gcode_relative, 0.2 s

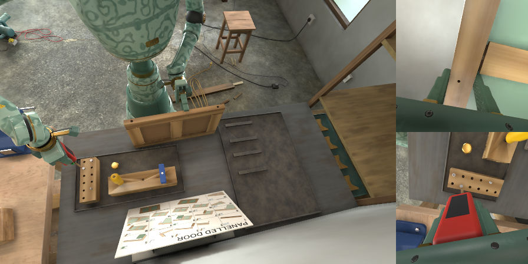R 328 -484 240, 1 0 -100, 100 -4 1, 42. L 422 -38 234, 91 -43 0, 0 0 -100, 39. Base. Camera 743 -330 961, -27 34 -90, 62 78 11

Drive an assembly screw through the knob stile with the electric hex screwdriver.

T1 G91 G1 X-1.3 Y-2.1 Z-2.0 A-0.2 B0.0 C0.1 S32.8
T2 G91 G1 X0.0 Y0.0 Z0.0 A0.0 B0.0 C0.0 S29.4
